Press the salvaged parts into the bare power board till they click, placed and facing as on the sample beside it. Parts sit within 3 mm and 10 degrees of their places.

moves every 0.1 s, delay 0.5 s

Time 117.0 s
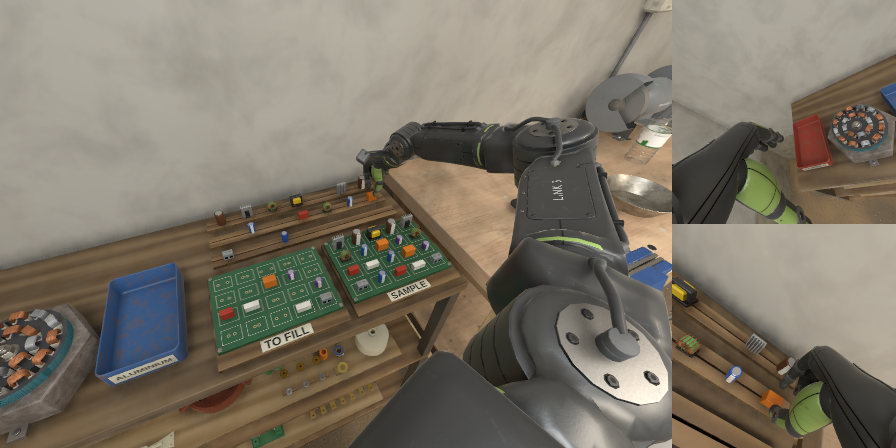C545 R527631420499600500459500591012t515528624i515566625m506543574r490540566l479539559e577557339 L362557248500600501567500425096t515512623i521394624m504394625r487393622l472396602e401520157 E458543

hold
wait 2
Rt500496500i500504500
R500499499499500500500
R500504499
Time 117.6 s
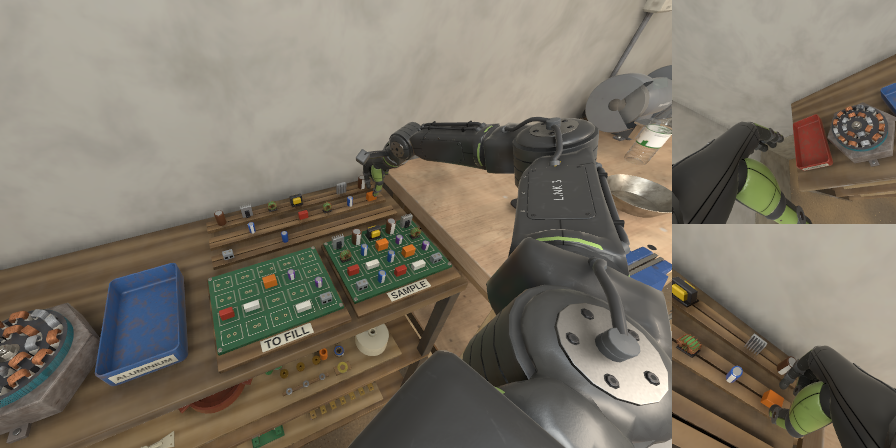C545 R527631420499600500459500591012t515528624i515566625m506543574r490540566l479539559e577557339 L362558248500600501567500425096t515512623i521394624m504394625r487393622l472396602e401520157 E458543

R500509499
R501510499
R500506499
hold
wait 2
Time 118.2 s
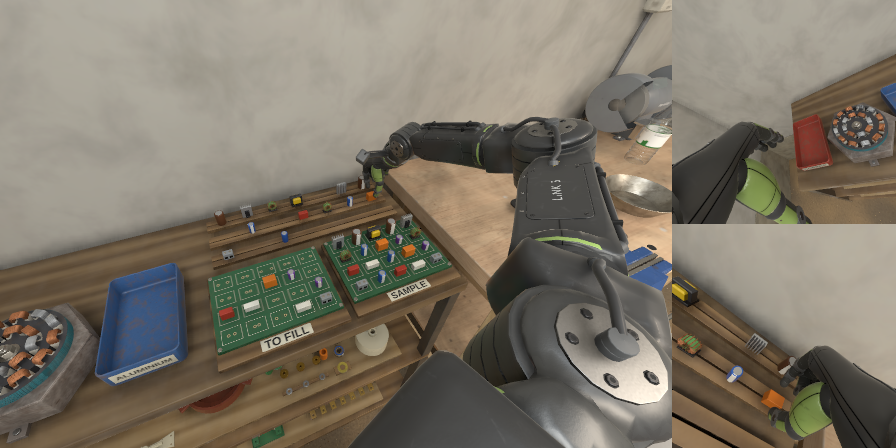C545 R527632420499600499459501591017t515524624i515570625m506543574r490540566l479539559e577558339 L362558248500600501567500425096t515512623i521394624m504394625r487393622l472396602e401520157 E458543

hold
Rt500505500i500497500
hold
Rt500505500i500497500
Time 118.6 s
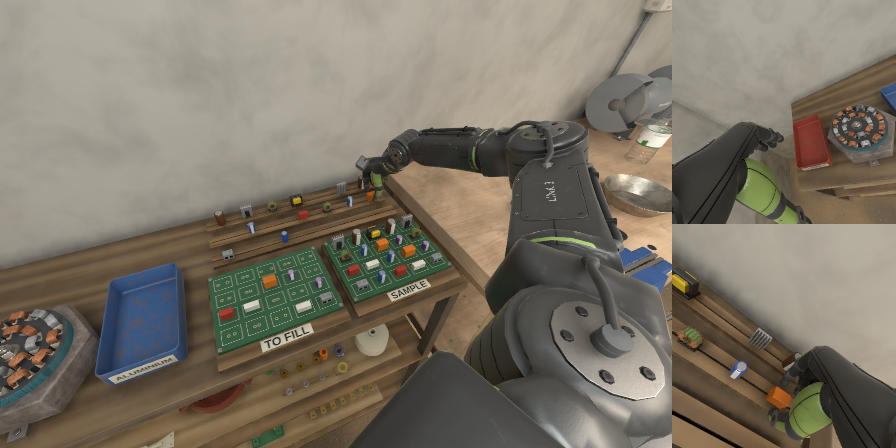C545 R527635420499600499459501591018t515524624i515570625m506543574r490540566l479539559e576559340 L362558248500600501567500425096t515512623i521394624m504394625r487393622l472396602e401520157 E458543

Rt500504500i500496500
Rt500504500
Ri500496500
Rt500503500i500496500
Rt500503500i500496500
Rt500504500i500496500
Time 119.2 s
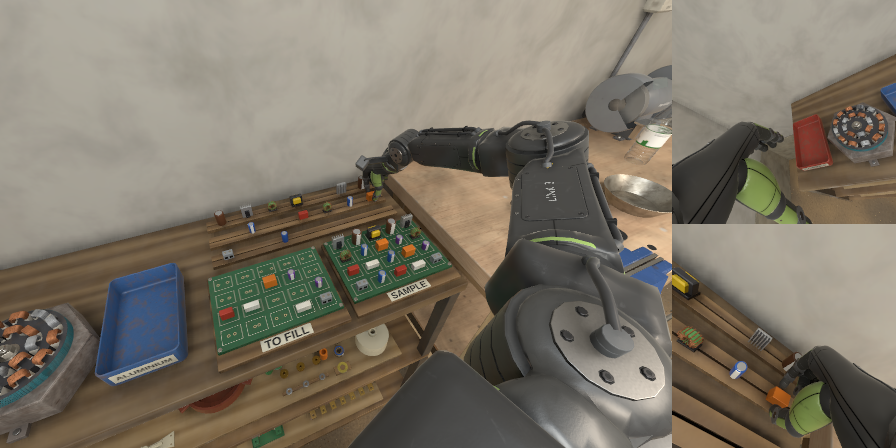C545 R527635420499600499459501591012t515528624i515568625m506543574r490540566l479539559e576559340 L362558248500600501567500425096t515512623i521394624m504394625r487393622l472396602e401520157 E458543

Rt499500500i500499500
Rt500505498i501495498m500500499r500500499
Rt501510496i502490496m500500497r500500497l501500498
Rt502514495i502487495
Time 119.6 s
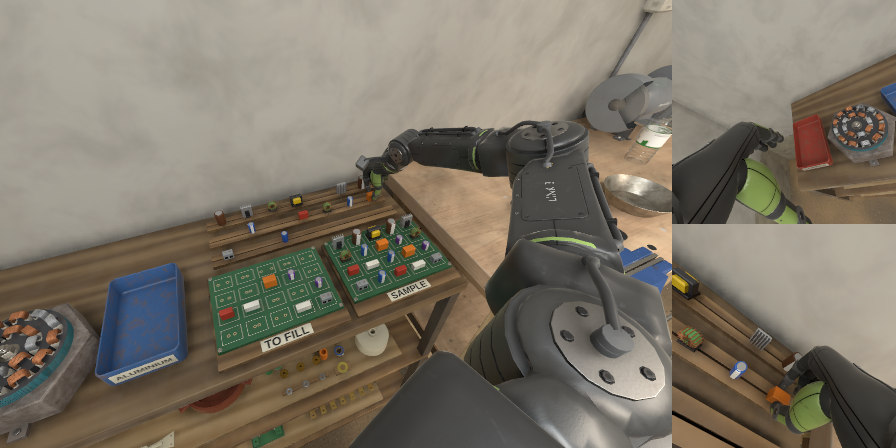C545 R527635420499600499459501591006t515532624i515563625m506543574r490540566l479539559e576559340 L362558248500600501567500425096t515512623i521394624m504394625r487393622l472396602e401520157 E458543

Ri502488496m500500497r500500497l501501497
Rm500500497r500500497
Rm500500497l500500498
Rm500500497r500500497l500500498
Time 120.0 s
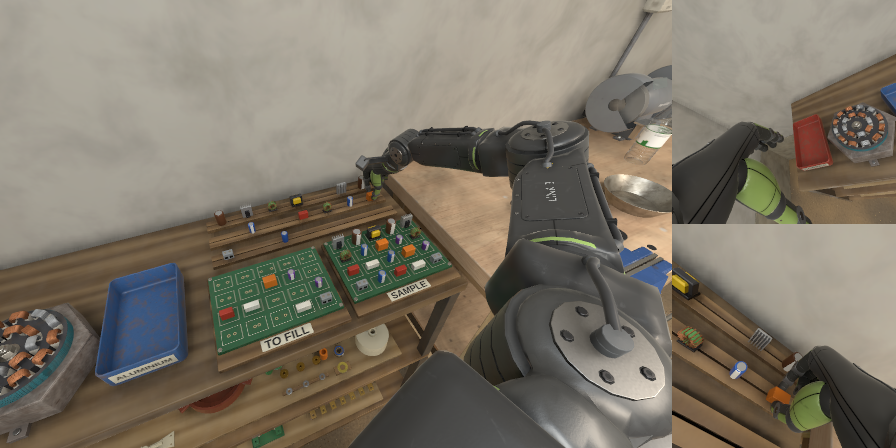C545 R527635420499600499459501591003t515534624i516561625m506543574r490540565l479539559e576559340 L362558248500600501567500425096t515512623i521394624m504394625r487393622l472396602e401520157 E458543

Rm500500497l500500498
Rm500500497r500500497l500501498
hold
Rm500500497r499501498l500501498
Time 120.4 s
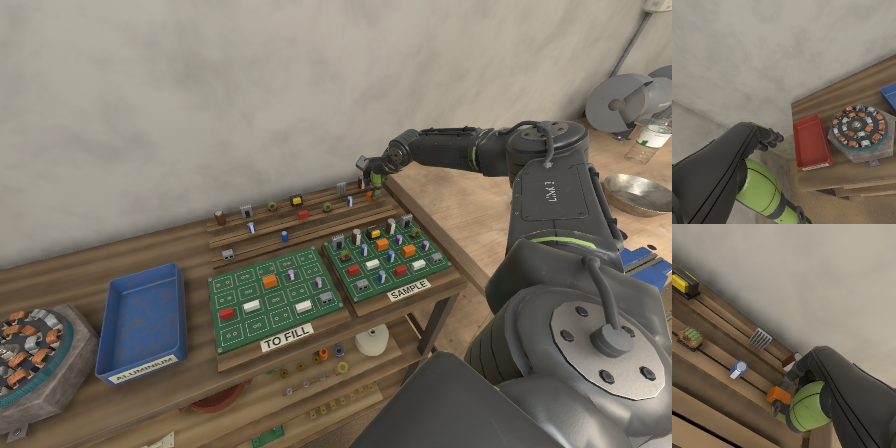C545 R527635420499600499459501591002t515535624i516561625m506543570r491540562l479540556e576559339 L362558248500600501567500425096t515512623i521394624m504394625r487393622l472396602e401520157 E458543

R500495499
R500489498
R498480495m500501499r500501499l500501499
R495473489
R490469480
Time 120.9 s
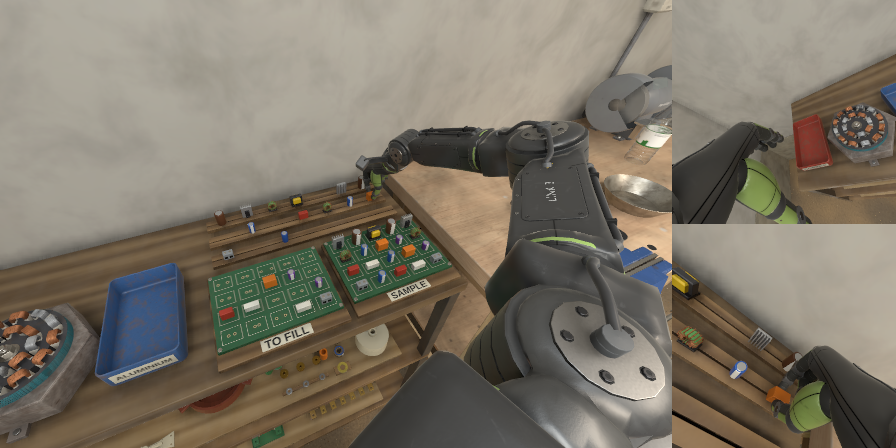C545 R527635420499600499459501591002t515535623i516561625m506543566r491540558l479540553e576559340 L362558248500600501567500425096t515512623i521394624m504394625r487393622l472396602e401520157 E458543

R485471471m500501499r500502499
R479478462
R476486457
R475493454
